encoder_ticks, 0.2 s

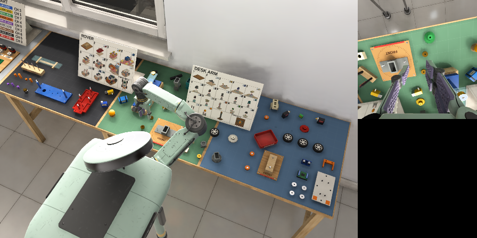R joints 31 108 -82 109 -69 92 -90, 628 201 151, -2 0 -100, 18 98 0, 40. Torso joints 590. Base. Camera -279 -469 1669, 51 26 -82, 41 -91 -3
2404,3276,1120,3292,1261,3092,1025,40,590,0,0,2048

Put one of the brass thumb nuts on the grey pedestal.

2356,3257,1085,3297,1220,3064,965,40,589,0,0,2048
